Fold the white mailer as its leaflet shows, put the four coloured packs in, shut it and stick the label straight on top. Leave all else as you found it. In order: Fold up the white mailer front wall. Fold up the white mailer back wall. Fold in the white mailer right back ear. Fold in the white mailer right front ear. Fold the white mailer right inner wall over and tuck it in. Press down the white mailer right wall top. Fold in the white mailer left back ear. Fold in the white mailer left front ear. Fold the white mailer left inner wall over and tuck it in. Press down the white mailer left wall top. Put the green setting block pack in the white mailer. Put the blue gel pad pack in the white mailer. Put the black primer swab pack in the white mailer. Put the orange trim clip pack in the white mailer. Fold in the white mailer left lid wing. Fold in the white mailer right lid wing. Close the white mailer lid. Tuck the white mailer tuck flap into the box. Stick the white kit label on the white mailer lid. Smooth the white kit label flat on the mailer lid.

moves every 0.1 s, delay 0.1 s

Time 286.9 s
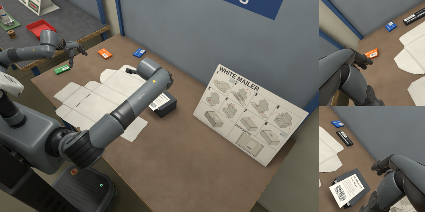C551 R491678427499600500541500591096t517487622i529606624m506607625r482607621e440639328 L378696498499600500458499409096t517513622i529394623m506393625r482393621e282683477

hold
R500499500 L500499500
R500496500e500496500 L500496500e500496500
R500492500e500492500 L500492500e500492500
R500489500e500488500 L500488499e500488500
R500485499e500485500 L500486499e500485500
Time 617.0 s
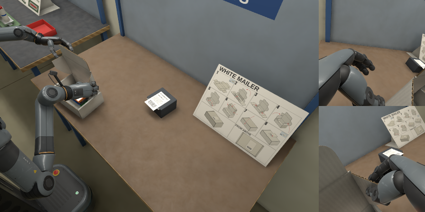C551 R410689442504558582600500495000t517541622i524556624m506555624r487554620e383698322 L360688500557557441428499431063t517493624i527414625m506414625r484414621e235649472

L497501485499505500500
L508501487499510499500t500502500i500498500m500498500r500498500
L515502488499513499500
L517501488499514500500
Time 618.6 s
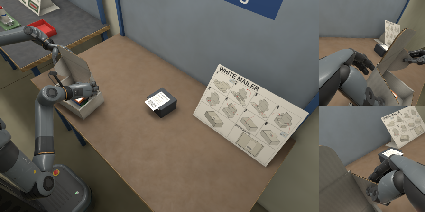C551 R410689442504558582600500494000t517541622i524556624m506555624r487554620e383698322 L368689479528553420406500467066t517495623i527413625m506412625r484412621e249661475

L501498498i500502500m500502500r500503500
L501497496500499500500t500496500m500501499r501507500
L502497495499498500500t501492500i500503500m500502499e496496500
L502498496498496499500t501492500i500503500m500502500e495496500
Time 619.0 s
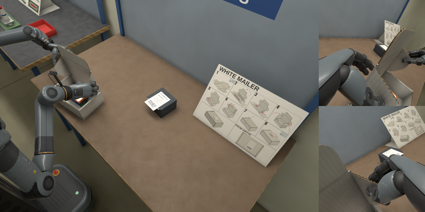C551 R410689442505558582600500494000t517542622i524556624m506555624r487554620e383698322 L368689478528553420406500467064t516495623i527414625m506414625r484415621e249661475

L502499497498494499500t501492500i500503500m500502500r500503500
Rt504522489i499483492m500492496r500498499 L502500497498493499500t501493500i500504500m500503500r500503500
L503500497497492499500t501494500i500504500m500503500r500503500
L503500497497491498500t502494500i500504500m500503500r500503500
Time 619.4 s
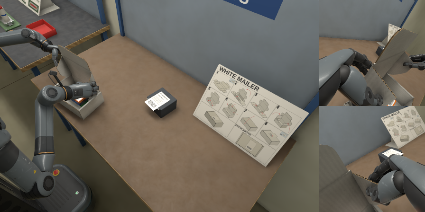C551 R410689442505558582600500494000t517542622i524556624m506555623r487554620e383698322 L369688477536550421409500458053t515487623i527419625m506417624r484420621e246660474

L502500497498491498500t502494500i500503500m500503500r500503500
L503499498498491498500t502494500i500503500m500503500r500504500
L503499498498491499500t502494500i500503500m500504500r500504500
L503500498498490499500i500503500m500504500r500503500
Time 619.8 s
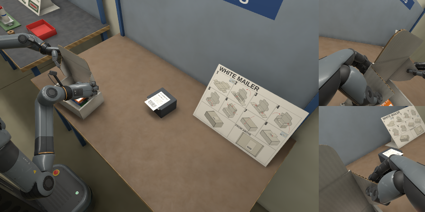C551 R410689442505558582600500494000t518542622i524556624m506555623r487554620e383698322 L371688476547546425415500447045t516483623i526423625m506421624r485425621e243659473

L503501499498490499500t501495500i500503500m500504500r500503500
L503500499498491499500t501495499i500504499m500503500r500503500
L503500500499491498500t501495499m500503500r500504500
L503499499499491498500t501495500i500503500m500503500
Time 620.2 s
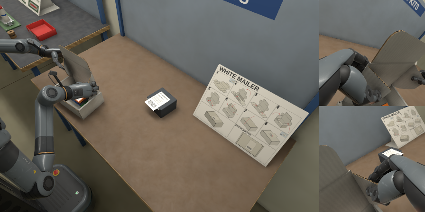C551 R410689442505558582600500494000t518542622i524556624m506555623r487554620e383698322 L372688476558544431424499435036t516478623i526427624m506425624r485429621e240655473

L502499498498492498500t501496500r500502500e496501497
L503498496498493498500t501496500i500503500m500502500e496514492
L504499495498493498500t501494499i500504500m500503500e497528486
L503499497499492498500t501493499i500504500m500503500
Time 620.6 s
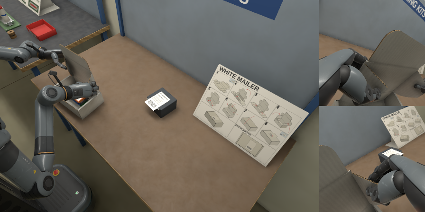C551 R410689442504558582600500494000t518542622i524556624m506555623r487554620e383698322 L374688476567541438432500427029t517475623i526430624m506428624r485430621e238655472

L503498499499492499500t501493498i500504499m500504499
L503498501499492499500t501493499i500505499m500504500r500502500
L503498501499492499500t501493499i500505499m500504500
L502498501499492499500t501493499i500505499
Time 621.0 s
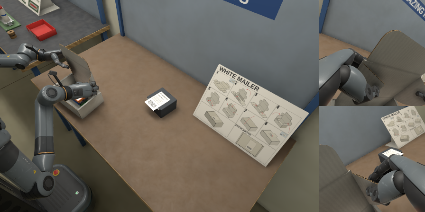C551 R410689442504558582600500494000t518542622i524556624m506555623r487554620e383698322 L375687476574539445441500419018t517469622i525435624m506433624r485432621e237670463

Ri499482492r500499500 L502498501499494499500t501492498i500506499m500504499r500502500
L502499501500496499500t501492498i500506499m500504499
L501501501500498500500t501492498i500505499m500504499r500502499
Lt501492498i500505499m500504499r500502499
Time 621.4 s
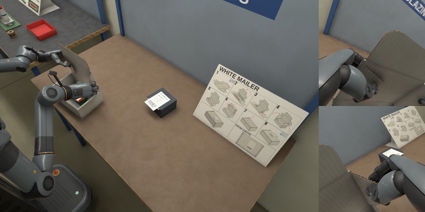C551 R410689442504558582600500494000t518542622i524556624m506555623r487555621e383698322 L376686477579537451447500415008t517463621i525440623m506437623r486434621e239679456

Lt501491497i500506498m500504499
Lt502490497i499507498m500505499
L500500499t502489496i499508498
Lt502488496
Lt502487495i499508497m500506498r500501500
Lt502486495
Li499509497
Lr500501500
R500500500t502517493i499487494m500494497
Rt501506498i500495498m500498499r500499500
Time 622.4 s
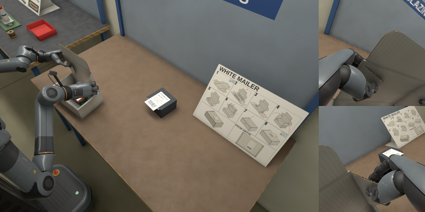C551 R410689442504558582600500494000t517541622i524556624m506555623r487555621e383698322 L376687477579537451447500415006t516462621i525441623m506439624r486435620e239680456

Rt500499500i500501500m500501500r500501500
Rt500499500i500501500m500501500r500502500
Rt500499500i500501500m500502500r500502500 Lm500507497r500502500
Rt500498500i500502500m500502500r500502500
Rr500502500
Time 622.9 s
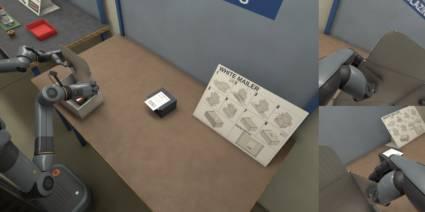C551 R410689442504557582600500494002t517539622i524558625m506558624r487557621e383698322 L376687477579538451447499415006t516462621i525441623m506439624r486436621e239680456

hold
Rt500498500i500502500m500502500r500502500
Rt500492501i501506500m500507500r499508500
Rt500491501m500507500 Lr500502499
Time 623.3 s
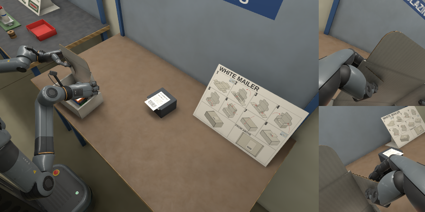C551 R410689442504557582600500494007t517537622i525561625m506560624r486560621e383698322 L376687477579537451447500415005t516462622i525441623m506439624r486436621e239680456

Ri500504500m500505501
Rt500496501i500502500
hold
R500500499500499500500t500497500i500503500m500502500r500502500
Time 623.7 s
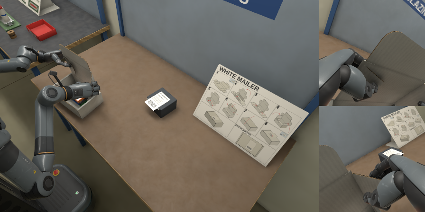C551 R410689442504557582600500494022t517528623i525566625m506567625r486567621e383698322 L376687477579537451447500415005t516462622i525441623m506439624r486436620e239680456

R502501495500493500500t500496500i500504500m500503500r500504500e510491485
R504501491500486500500t500498500i500502500m500502500r500502500e516482472
R505501489500483500500t500495500i500505500m500505500r500505500e517477466
R505500489500482500500t500497500i500502500m500502500r500502500
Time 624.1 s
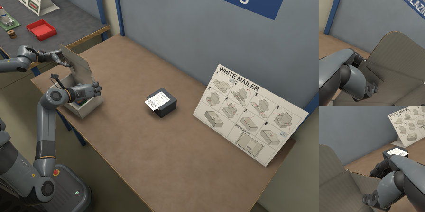C551 R410689440493557582600500508028t517525623i526569625m506569625r485570621e387694316 L376687477579537451447499415005t516462622i525441623m506439624r486437620e239680456

R506500490500481500500t500493500i501506500m500506500r499506500 L500500500
R508500492500481500500t500498500i500502500m500502500r500502500
R510500494500482500500t500493500i501506500m500507500r499506500
R513500495500482500500t500498500i500502500m500502500r500502500
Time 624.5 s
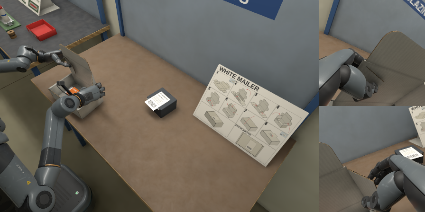C551 R412689436471557577594500535038t517520623i526574625m506574625r485575621e395682303 L376687477579537451447499415005t516462622i525441623m506439624r486437620e239680456

R516500497500481500500t500493500i501507500m500506500r499506500
R518500499500480500500t500498500i500502500m500501500r500502500
R518500502500480500500t500494500i501506500m500506500r499506500
R517499503499482500500
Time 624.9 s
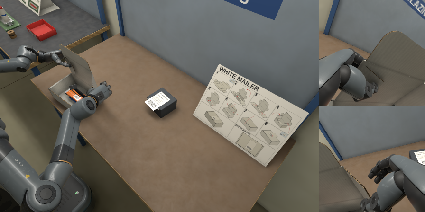C551 R418689435450557565580500561049t517514624i527580625m506579625r484580621e410660299 L376687477579537451447500415005t516462622i525441623m506439624r486437620e239680456

R513498501499490500500t500496500
R507498499e504490504
R500500499500500500500e495515496
R499500499e493521496
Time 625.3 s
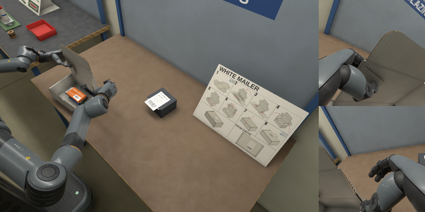C551 R422689436442557558571500570058t517510624i527584625m506584625r484584621e420641303 L376687477579537451447499415005t516462622i525441623m506439624r486437620e239680456

Re492524497 Lt503487496i500508498m500507497
Re490528497
Re487533498
Re485535500 Lt502486495i500509497m500508497
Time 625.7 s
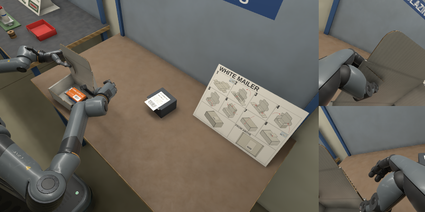C551 R422689435442557558571500570058t517510624i527584625m506584625r484584621e417651302 L376687477579537451447499415006t517463622i525441624m506440624r486437620e239680456

R502501504500495500500t500499500i500501500m500501500r500502500e499515508
R508501512499488500500t500501500i500499500m500500499r500501500e519489520
R514499519499484500500t500498500i500502500m500502500r500502500
R515498521500482500500m500502500
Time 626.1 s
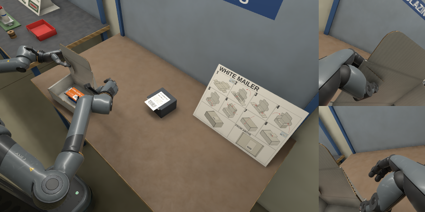C551 R423689438436558551563501578058t517510624i527584625m506584624r484585621e417657305 L376686477579538451447500415005t517463622i525442624m506440624r486437620e239680456

R508497516500486500500
R502497507500493500500
hold
hold
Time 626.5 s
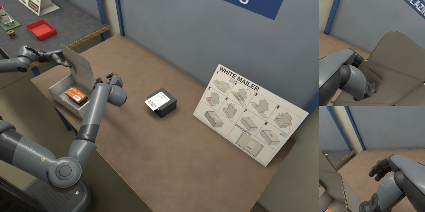C551 R426689444428557540549501587062t517508624i527586625m506586625r484586621e422660317 L376687477579537451447499415005t517463622i525442624m506440624r486437620e239680456

R499500501500499499500
R494500508500493500500t500498500i500502500m500502500r500502500
R487499515500486501500t500497500i500503500
R484499518501483501500t500497500m500503500r500503500
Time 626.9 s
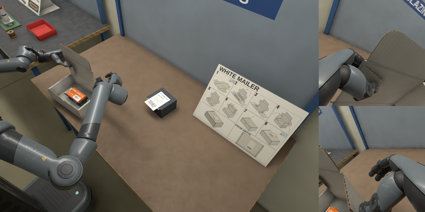C551 R424688445426557535543500590064t517507624i527587625m506587625r484587621e422661319 L376687477579538451447500415005t517463622i525442624m506440624r486437620e239680456

R483499517501483501500i500502500
R484499512500486501500t500498500
R485499507500490501500i500501500m500501500r500501500
R486500503500493501500t501499500i500501500 Lt501485495m500508496
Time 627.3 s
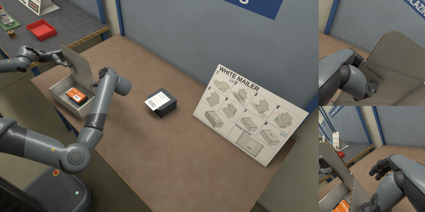C551 R417688451419555517521500598069t516504624i527589625m506589624r484589621e424666332 L376687477579537451447499415005t517463622i525442624m506440624r486437620e239680456

R487500501500494500500t501499500
R488500502500495501500
R487501502500496501500t501500500
R488501502500496501500t501501500
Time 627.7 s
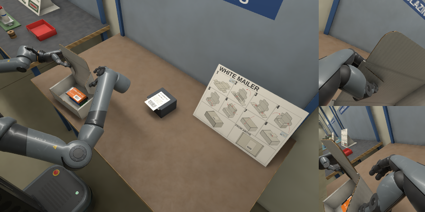C551 R412688452417554510512500599071t517502623i527590625m506590624r484590621e424667336 L376687477579537451447500415005t516463622i524442624m506440624r486437620e239680456

R488500502501496501500r500499500 Lt502484494m500509495
R488500503501497501500t500506500i500497500m500498500 Lt503481492i500510496m500510495r500502500
R488500503500498501500t500502500i500499500m500499500 Lt503478491i499512496m500511495
R492500502t500502500 Lt504477490i499512495m500511494r500503499
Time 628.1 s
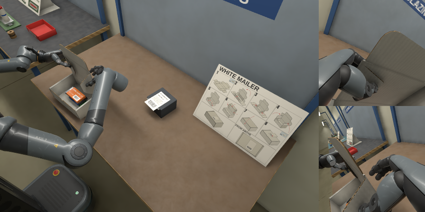C551 R407688453415553506507500600068t516504623i527588625m506589625r484589621e423668339 L376687477579537451447500415005t516462622i524442624m506440624r486436620e239680456

R497500501500499500500e502497501 Lr500504499
Rt501502501 Lm500512494
Rt502502501
R499500500500501500500i500497500m500497500r500497500
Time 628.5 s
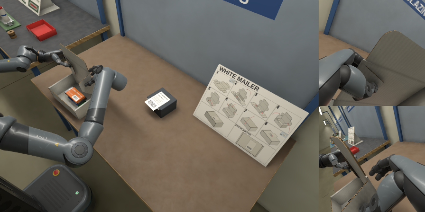C551 R405688453415553504505500600069t516504623i527589625m506589625r484589621e424668340 L376687477579537451447500415005t515462622i524442624m506440624r486437620e239680456

R498499497500503500500t501504500i500498500m500499500r501494500
R496499495500504500500t501508500i500497500m500499500
R495499494500505501500t501508500i500498500m500499500
R495499496501506502500t501507500i500497500m500498500r500497500
